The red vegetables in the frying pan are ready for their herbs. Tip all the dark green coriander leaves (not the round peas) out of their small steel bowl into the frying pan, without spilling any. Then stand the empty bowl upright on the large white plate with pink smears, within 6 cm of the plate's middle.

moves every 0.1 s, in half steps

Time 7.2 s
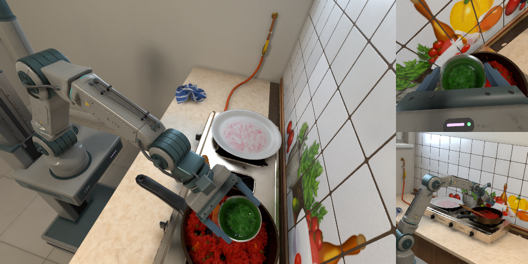C544 R534614297573555459435538434093e416567363

hold
R500500500501500499500
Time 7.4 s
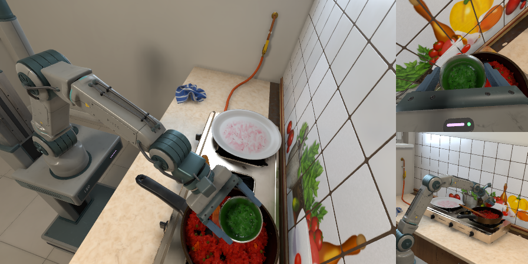C544 R535614296573555459435539435093e416567362

hold
hold
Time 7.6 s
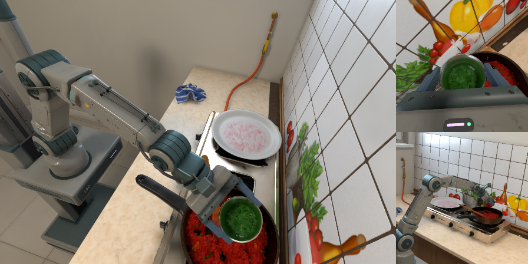C544 R535614296573555459435540435092e416567362

hold
hold
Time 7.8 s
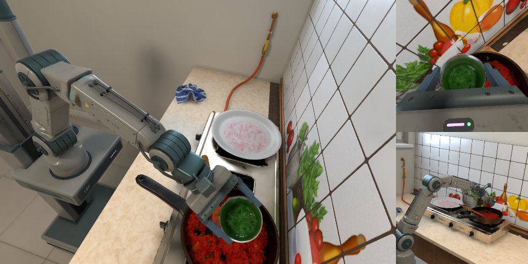C544 R535614296573555459435540435092e416567362

hold
R501500501508506494500
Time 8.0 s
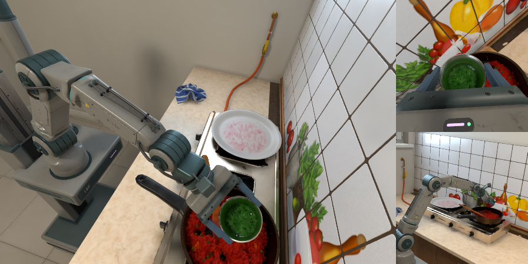C544 R535614296573555459435540435092e416567362

R503498503519514485500e506500511
R506498505535526473500
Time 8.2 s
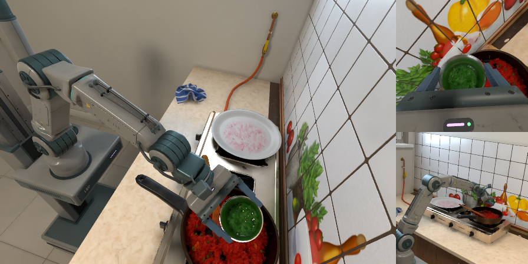C544 R535614296574553459434549443092e417567363

R507496507548534462500
R509496505554540457500
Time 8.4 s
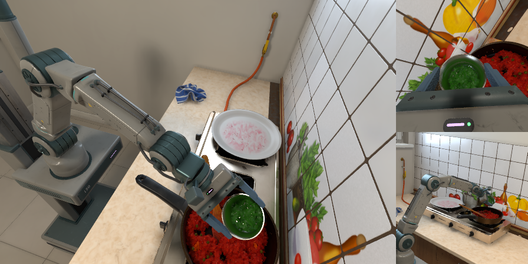C544 R536614297576551459435563457093e417567365

R507496504556540456500
R507498507554536457500
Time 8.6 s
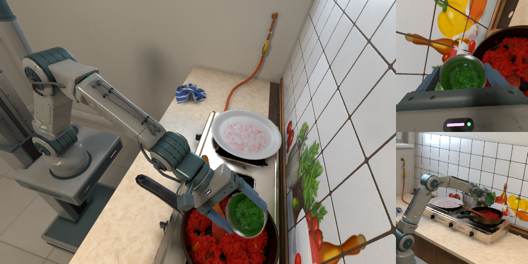C544 R537614298578547457444581486092e418567366

R503500503554534457500
R501498499553532459500
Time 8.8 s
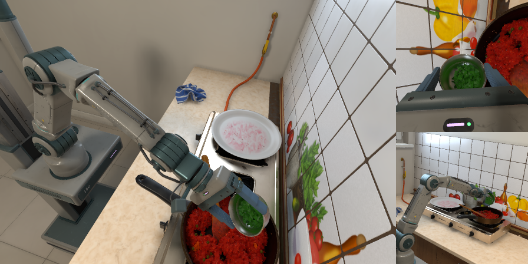C544 R537614298579543457456589509092e417567367

R501500499553530459500
R501498501552526460500
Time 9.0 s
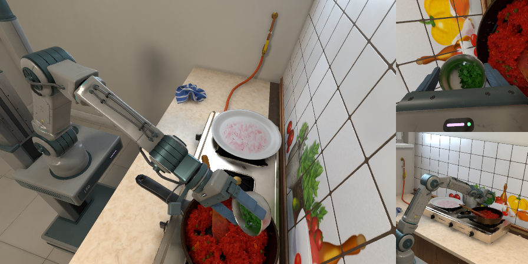C544 R538614298580540456471591529092e417566366

R499498499550524462500
R499494499546522464500
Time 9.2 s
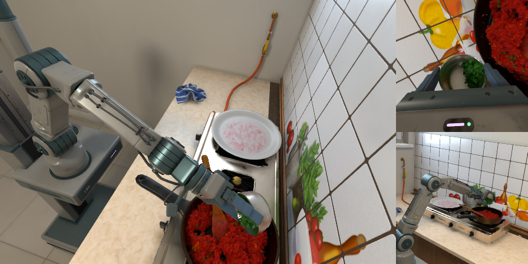C544 R537613298582537456486587547092e415566363

R501494499545522465500
R501494499545520465500
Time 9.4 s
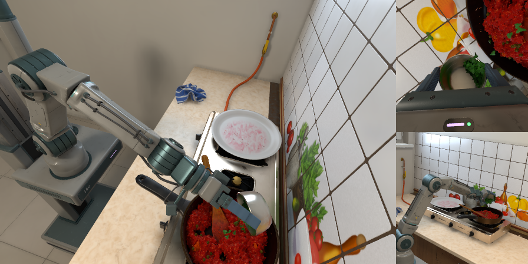C544 R537613298582534455497582557092e414566361

R500492500545518465500e479504460
R499490499545518465500e478504459
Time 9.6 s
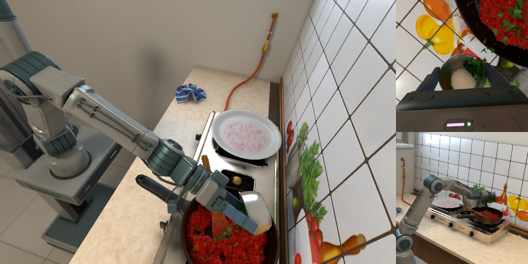C544 R537612298583531454514568572092e412567357

R500488500545516465500e481506461
R501488501545516465500e484506464
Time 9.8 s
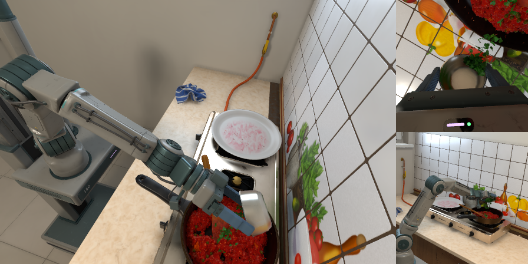C544 R538611298584528454526553580092e410567353

R501488499542514468500e486506468
R501490499533510476500e490506475
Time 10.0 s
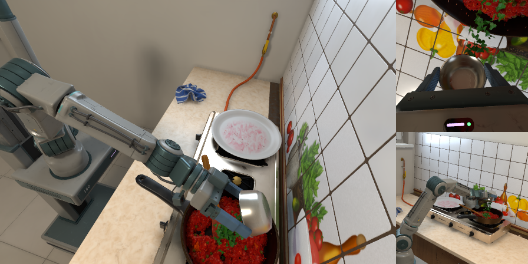C544 R538610298585526453534541585092e408568350

R500492500520506483500e493506483
R500496500510504492500e497502492
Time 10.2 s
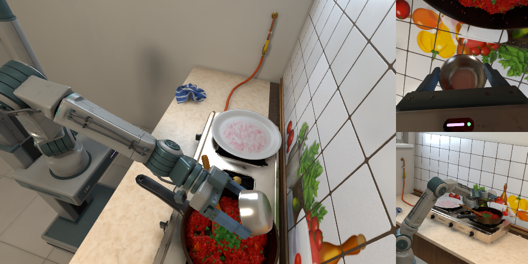C544 R538609298585524453539531587092e407568348

R500498500503502497500
hold
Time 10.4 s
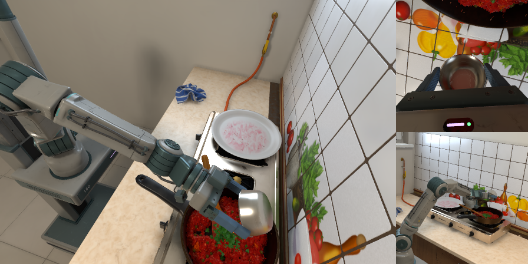C544 R538609297585524453539530587092e407568348

hold
hold
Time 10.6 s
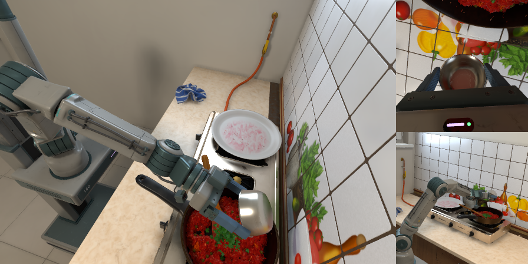C544 R538609297585524453539530587092e407568348

hold
hold
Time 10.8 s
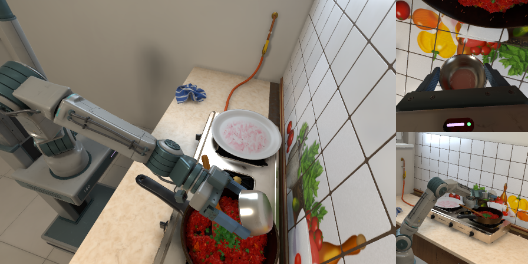C544 R538609297585524453539530587092e407568348

hold
hold
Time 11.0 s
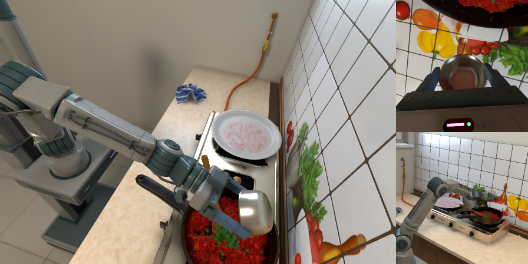C544 R538609297585524453539530587092e407568348

hold
hold
hold
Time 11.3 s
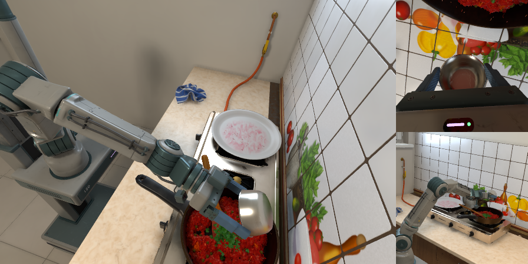C544 R538609297585524453539530587092e407568348

hold
R500500506490496508500
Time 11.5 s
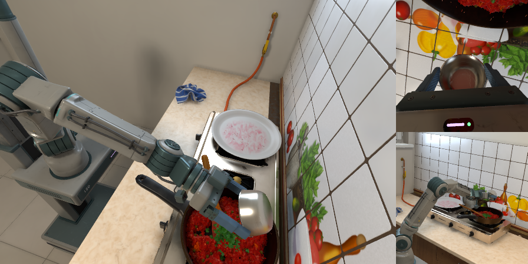C544 R538609297585524453539531587092e407568348

R502500510475490518500
R504498517455482532500
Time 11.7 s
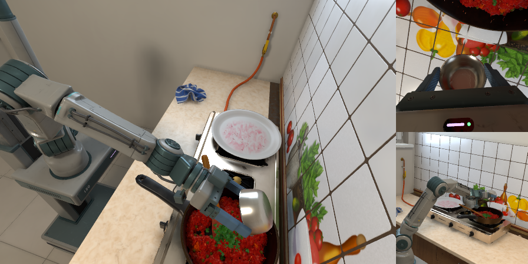C544 R538609298585525454537535586092e408568350

R504498520441476544500
R504498522435472549500
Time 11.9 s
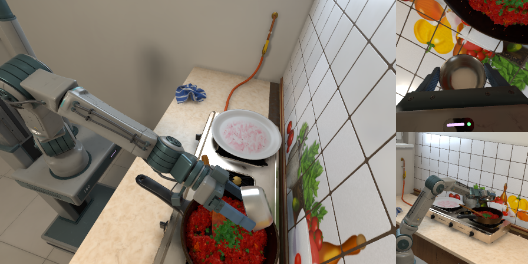C544 R538609300585529456521559578092e410566355

R506498527432472549500
R506500535432470549500
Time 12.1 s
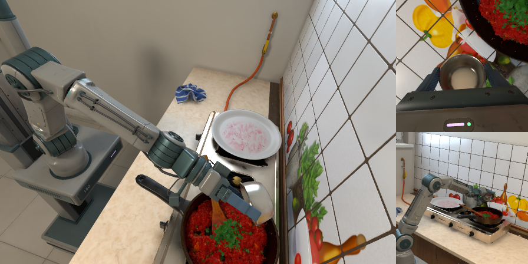C544 R539609302584532457506574567092e412565362

R510498549430468548500
R513498566429464546500
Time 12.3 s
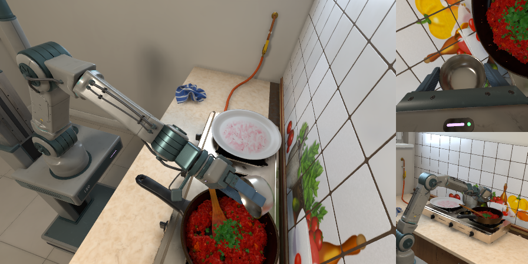C544 R540609307583537459481589541092e415565370

R517502580430460545500
R521504594431458543500
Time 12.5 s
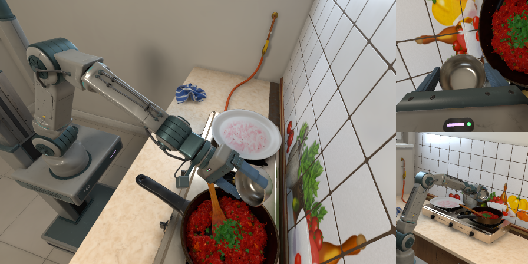C544 R541609313583539460467592521092e416564376

R522504601431456543500
R524504605433456542500e512506562
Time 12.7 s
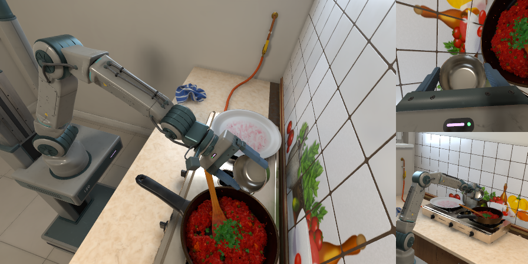C544 R544609325582543464449585485092e417564382

R525506606434456540500e510506558
R527510616438452536500e507506546
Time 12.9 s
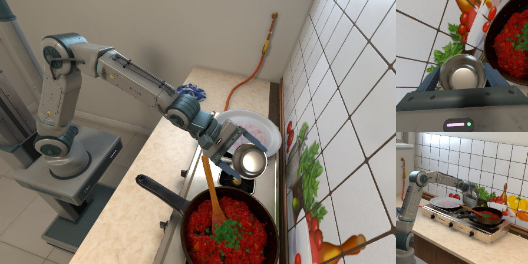C544 R545610333582546465443574465092e418565388

R528514622441452533500
R528520625446450527500
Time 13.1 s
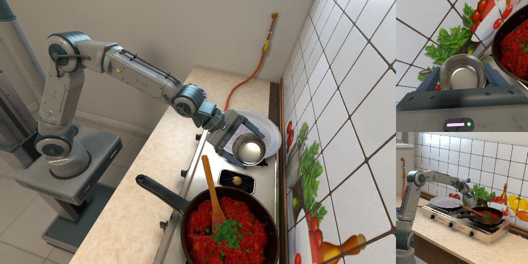C544 R548611345581549469443557441092e419566392

R530524629449450524500
R528526622454452521500
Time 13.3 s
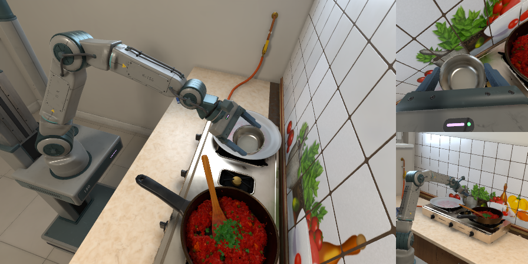C544 R552614361582552475453534418092e419566395

R526530620457456521500
R524538613466464517500
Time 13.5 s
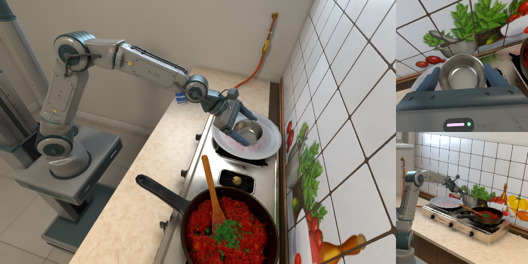C544 R554617373581554480465517408092e421567397

R524544608473470516500
R522552595482476511500
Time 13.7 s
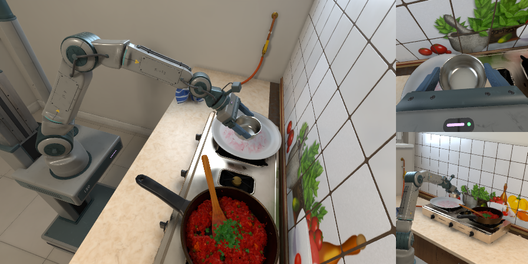C544 R556620381581556482473508404092e424569400

R519558587489482509500
R517564580496490504500
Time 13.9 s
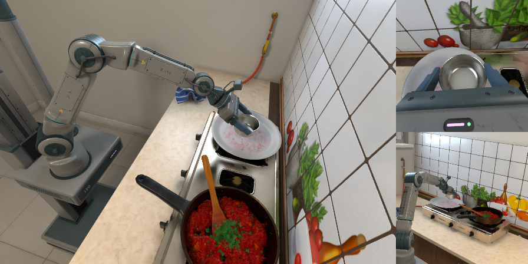C544 R558625391580559485480502402092e426572403

R515564576499494504500
R511562556500496503500
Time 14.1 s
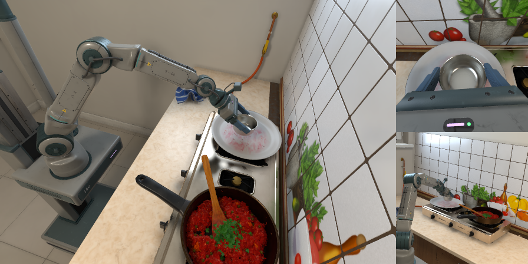C544 R560634401579560487484500401092e429575407

R507554531
R503538511
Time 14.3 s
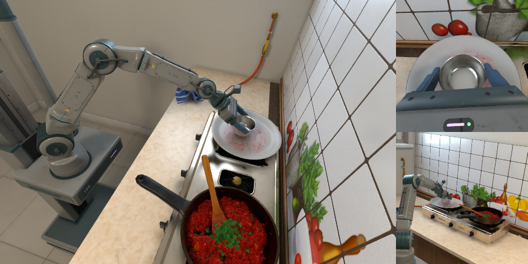C544 R561638404579561488485500401092e431577410

R500522503
hold
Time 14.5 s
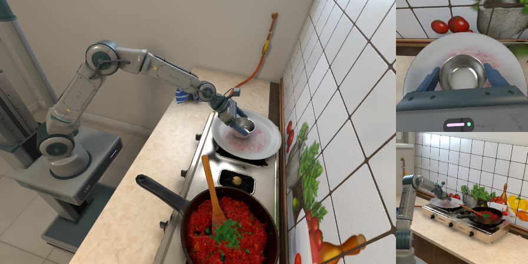C544 R561642405579560488485500401092e432578411

hold
R500500500
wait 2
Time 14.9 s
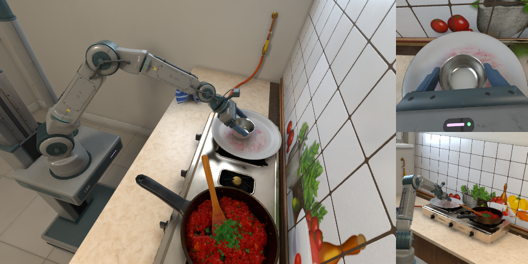C544 R561642405579561488485500401092e432578411

R500500500500500500518
hold
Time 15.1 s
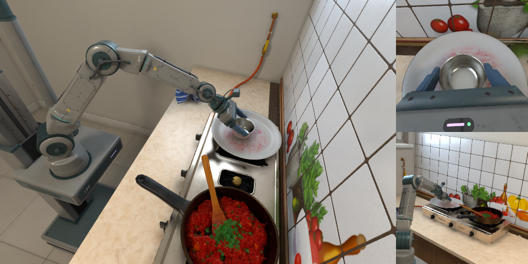C544 R561642405579561488485500401093e432578411

hold
hold
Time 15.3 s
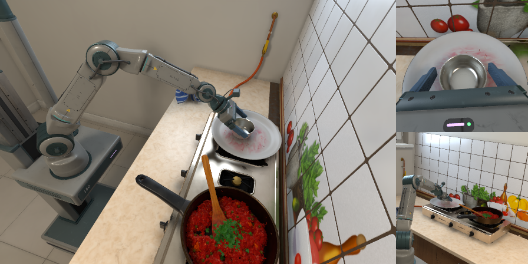C544 R561642405579561488485500401110e432578411

R494496500
R485488502
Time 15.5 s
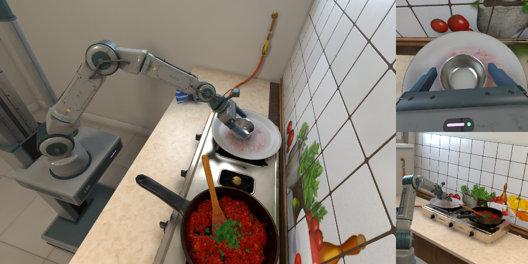C544 R561642405579561488485500401110e432578411

R472474504
R456460507
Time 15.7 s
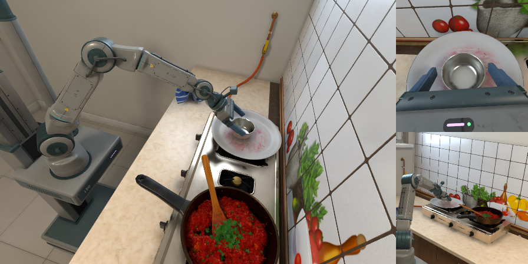C544 R558639406579560488485500401110e429576411

R445448507
R440438510
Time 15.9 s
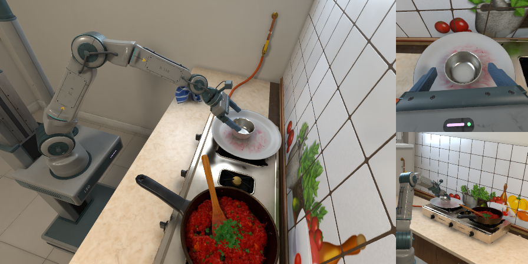C544 R553635406579560488485500401110e423572411

R441432509
R445430507
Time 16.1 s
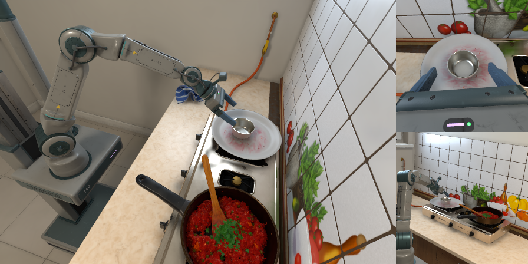C544 R546627407579560488485500401110e417568410

R454438507
R468454503
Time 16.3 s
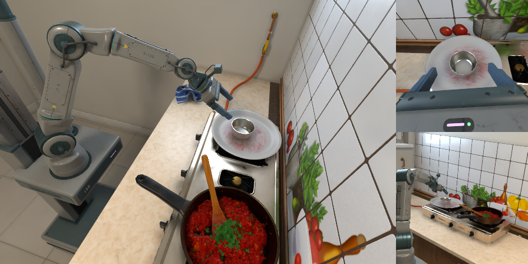C544 R541620408579560488485500401110e411565408

R482474502
R494488500
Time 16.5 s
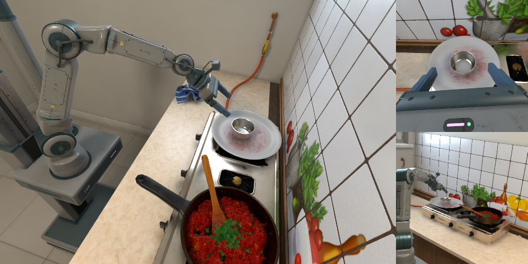C544 R540618408579561488485500401110e408563407

R497496500
hold
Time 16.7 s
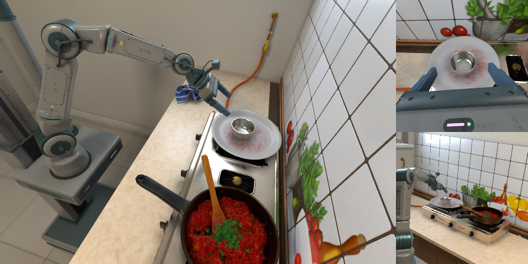C544 R540618408579561488485500401110e408563406

R500500500
hold
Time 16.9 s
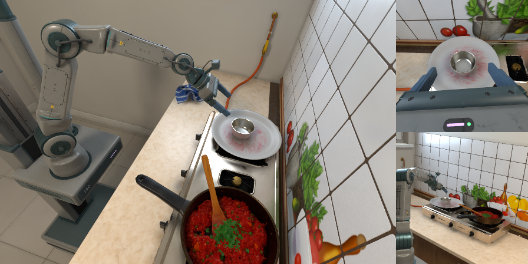C544 R540618408579561488485500401110e408563406

hold
hold
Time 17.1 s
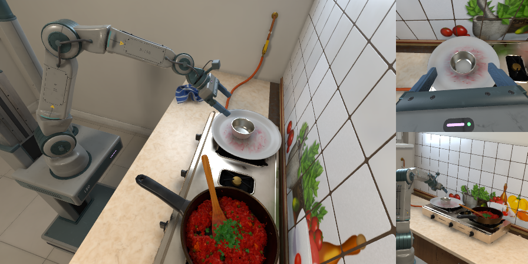C544 R540618408579561488485500401110e408563407

hold
hold
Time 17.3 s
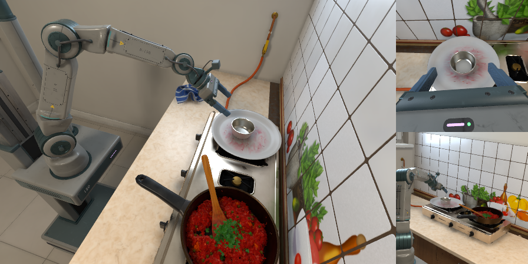C544 R540618408579561488485500401110e408563407

done
